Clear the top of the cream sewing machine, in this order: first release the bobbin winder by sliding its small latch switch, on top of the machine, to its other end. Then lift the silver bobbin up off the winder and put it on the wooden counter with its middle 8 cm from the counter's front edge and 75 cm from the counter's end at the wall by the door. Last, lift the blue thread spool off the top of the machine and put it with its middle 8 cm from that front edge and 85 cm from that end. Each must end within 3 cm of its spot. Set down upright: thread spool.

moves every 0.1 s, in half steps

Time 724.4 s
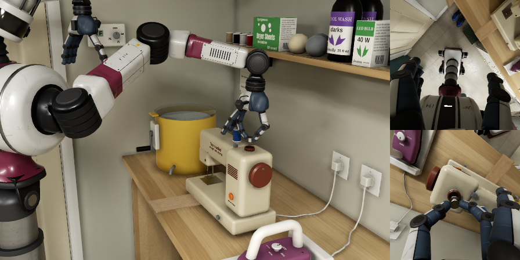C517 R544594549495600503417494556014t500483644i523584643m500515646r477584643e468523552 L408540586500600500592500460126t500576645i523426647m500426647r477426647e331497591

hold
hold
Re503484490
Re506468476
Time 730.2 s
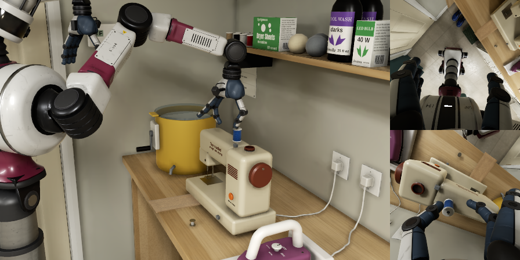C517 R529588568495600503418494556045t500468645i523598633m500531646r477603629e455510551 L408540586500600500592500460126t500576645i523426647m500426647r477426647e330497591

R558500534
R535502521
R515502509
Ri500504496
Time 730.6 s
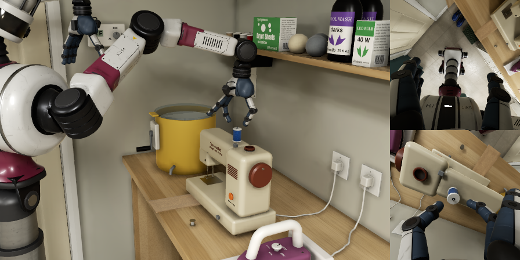C517 R536588572495600503418494556045t500468645i523598633m500531646r477603629e463515550 L408540586500600500592500460126t500576645i523426647m500426647r477426647e330497591

hold
hold
R500510500
R500522500i500506494
R500532500
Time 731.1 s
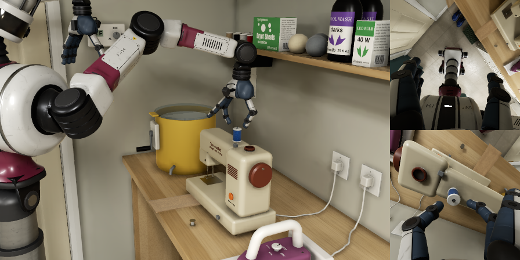C517 R536590572495600503417494556045t500468645i523598633m500531646r477603629e463516551 L408540586500600500592500460126t500576645i523426647m500426647r477426647e331497591

R502532498i500504496e506506500
R502528498i500504496
R500522498t500503500i500504497m500496500
R500514500t500511500m500488500
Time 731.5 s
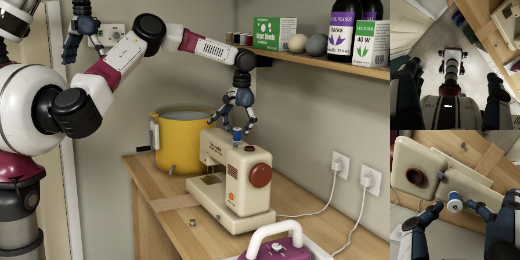C517 R536596572495600503418494556044t500468645i523599632m500530646r477603629e464517551 L408540586500600500592500460126t500576645i523426647m500426647r477426647e331497591

R500506502
Rt500502500m500497499r500499501
Rt500506499i500498502m500492498r500496504
Rt500509497i500494505m500486495r500494505
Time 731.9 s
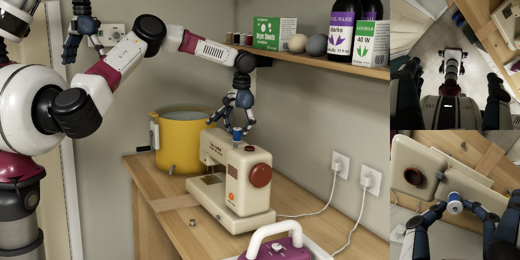C517 R536597572495600503418494556028t500475645i523602630m500522646r477602630e464518551 L408540586500600500592500460126t500576645i523426647m500426647r477426647e331497591

Rt500511497m500485495r500494505
R500500500t500511497i500494505m500486496r500494505
R500490500i500494505r500494505
R500472500i500494505r500493505
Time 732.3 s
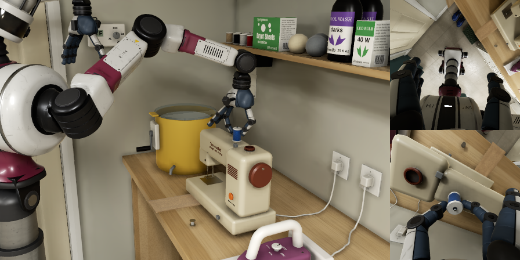C517 R536596572495600503418494556025t500478644i523595635m500520646r477595636e464518551 L408540586500600500592500460126t500576645i523426647m500426647r477426647e331497591

R500454500t500509497i500494504m500485495
R500442500
R500442498r500496503
R500454498r500495503
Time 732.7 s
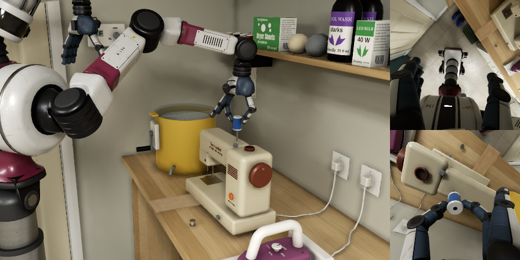C517 R536585572495600503417494556025t500478644i523586642m500520646r477589640e463514549 L408540586500600500592500460126t500576645i523426647m500426647r477426647e331497591

R500470500
Ri500504498r500499500
Rr500499500
Rr500498501
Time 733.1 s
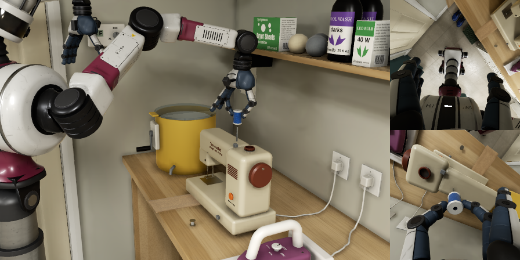C517 R536581572495600503418494556025t500478644i523587641m500520646r477585642e463513549 L408540586500600500592500460126t500576645i523426647m500426647r477426647e331497591

R500500500r500496502
R498500498i500499500r500496502
R489500483
R479502464i500498501r500497501
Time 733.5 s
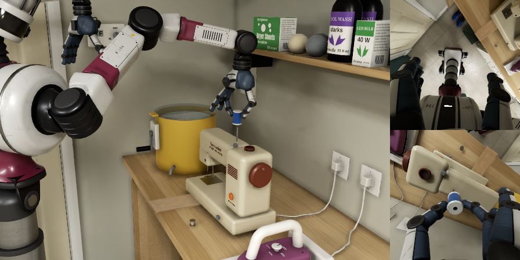C517 R535581570495600503417494556025t500478644i523587641m500520646r477581644e462512549 L408540586500600500592500460126t500576645i523426647m500426647r477426647e331497591

R462504441i500496502
R452508424i500495503r500498501e451454484
R446516414
R444528412
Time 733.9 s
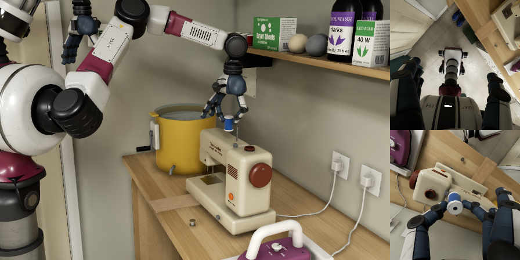C517 R526584556495600504417494556025t500478644i523583643m500520646r477579645e453503546 L408540586500600500592500460126t500576645i523426647m500426647r477426647e331497591

R448544416
R452556422
R457572433
R464584441e514500495
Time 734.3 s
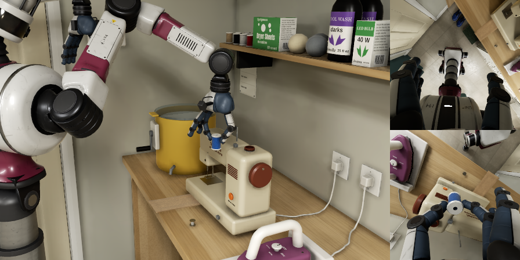C517 R515595539495600504417494556025t500478644i523582644m500520646r477578645e448500544 L408540586500600500592500460126t500576645i523426647m500426647r477426647e331497591

R471594454e532508496
R479600464
R484604475
R487606481
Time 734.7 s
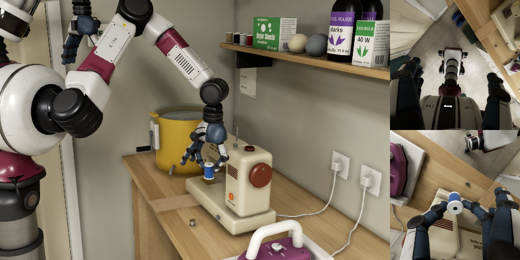C517 R510616531495600503417494556025t500478644i523582644m500520646r477578645e457503544 L408540586500600500592500460126t500576645i523426647m500426647r477426647e330497591

R491606485
R491608485e575544488
R491608485
R491606485
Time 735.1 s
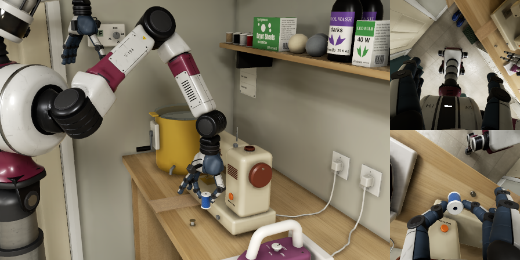C517 R508639528495600503418494556025t500478644i523582644m500520646r477578645e473514542 L408540586500600500592500460126t500576645i523426647m500426647r477426647e330497591

R493602489
R495596492
R498576496
R500554498
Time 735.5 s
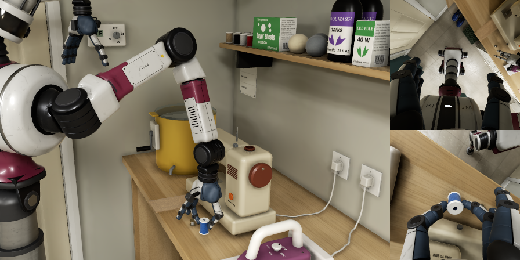C517 R507659526495600503418494556025t500478644i523582644m500520646r477578645e486527539 L408540586500600500592500460126t500576645i523426647m500426647r477426647e330497591

R500534500e530522480
R498520500e521512482
R500510502e511506491
Re502502498
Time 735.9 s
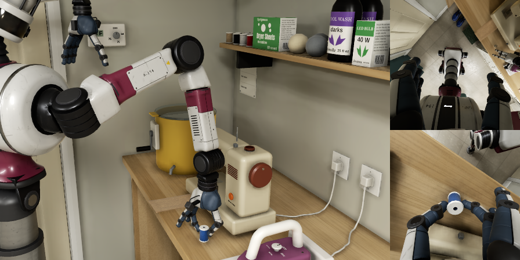C517 R507665526495600503417494556025t500478644i523582644m500520646r477578645e491530536 L408540586500600500592500460126t500576645i523426647m500426647r477426647e330497591

hold
hold
hold
Rt500504499m500492497
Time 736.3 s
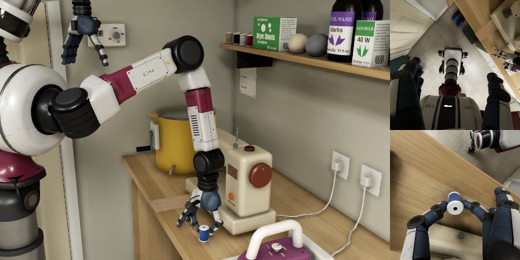C517 R507665526495600503417494556026t500477644i523582644m500521646r477578645e491530536 L408540586500600500592500460126t500576645i523426647m500426647r477426647e331497591

Rt500499500m500499500
Rt500498500m500501500
Rt500497500m500503500
Rt500496500m500504500
Rt500492500i500506497m500508500r500507496
Ri500512493r500514492
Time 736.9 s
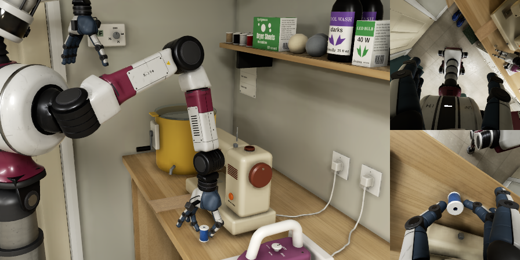C517 R507665526495600503418494556035t500473644i523583643m500525646r477579645e491530536 L408540586500600500592500460126t500576645i523426647m500426647r477426647e331497591

Ri500511493r500516491
Ri500513490m500503500r500515490
Rr500511492
R500488500t500491500i500507494m500509500r500505496
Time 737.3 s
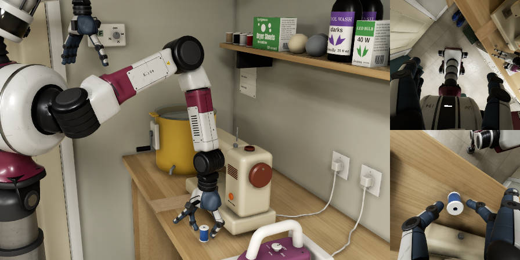C517 R507665526495600503418494556045t500468644i523597634m500531646r477597634e491530536 L408540586500600500592500460126t500576645i523426647m500426647r477426647e331497591

R500470500t500487500m500512500r500504497
R498442498i500504496m500511500r500504496
R492416497r500503497
R484404495r500504497
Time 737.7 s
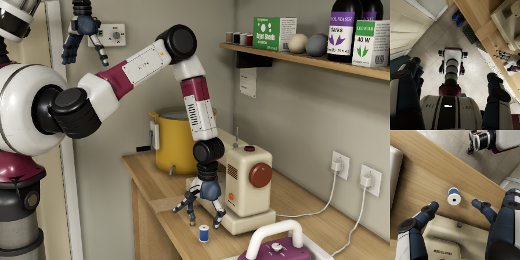C517 R507656526495600503417494556066t500458644i523598633m500541646r477600632e484521538 L408540586500600500592500460126t500576645i523426647m500426647r477426647e331497591

R477404492r500503498
R475420490r500503497
R481442491r500501499
R488468495
